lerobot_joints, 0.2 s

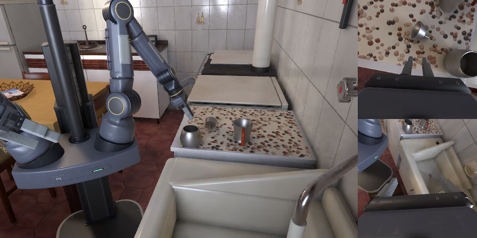R joints -18 25 -5 78 30 81 51, 460 -20 291, -15 72 -68, 71 56 42, 110. L joints 51 -18 -54 139 44 15 95, 27 502 59, 20 44 -88, 91 -42 0, 24. Torso joints 456. Camera 999 117 560, -85 28 -44, 33 94 -3
{"right_j1.pos": -17.7, "right_j2.pos": 25.2, "right_j3.pos": -5.4, "right_j4.pos": 78.3, "right_j5.pos": 30.2, "right_j6.pos": 81.4, "right_j7.pos": 51.0, "right_grip.pos": 100, "left_j1.pos": 51.4, "left_j2.pos": -18.5, "left_j3.pos": -53.9, "left_j4.pos": 139.4, "left_j5.pos": 43.9, "left_j6.pos": 14.7, "left_j7.pos": 94.7, "left_grip.pos": 22, "t1.pos": 455.6}

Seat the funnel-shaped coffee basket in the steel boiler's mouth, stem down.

{"right_j1.pos": -17.7, "right_j2.pos": 25.2, "right_j3.pos": -5.4, "right_j4.pos": 78.3, "right_j5.pos": 30.2, "right_j6.pos": 81.4, "right_j7.pos": 51.0, "right_grip.pos": 100, "left_j1.pos": 51.5, "left_j2.pos": -18.5, "left_j3.pos": -53.8, "left_j4.pos": 139.4, "left_j5.pos": 43.9, "left_j6.pos": 14.8, "left_j7.pos": 94.7, "left_grip.pos": 22, "t1.pos": 455.5}
